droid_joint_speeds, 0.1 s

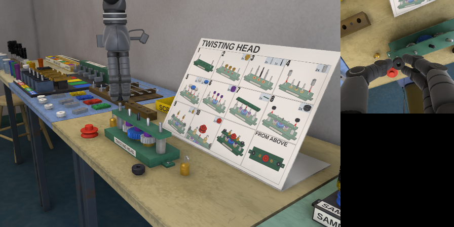R joints 130 6 -115 114 -56 28 -56, 592 127 126, 1 -1 -100, -28 -96 1, 17, tips 0 -20 176, 15 19 177, -15 20 178. Torso joints 466. Base. Camera 316 -657 334, 46 83 -31, 88 -48 0

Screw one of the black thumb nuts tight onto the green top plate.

[-0.02, -0.01, -0.01, -0.01, 0.00, -0.02, 0.00, 0.98, 0.000, 0.000, 0.000, 0.000, 0.000, 0.000, 0.000, 0.000, 0.000, 0.000, 0.000, 0.000, 0.00]
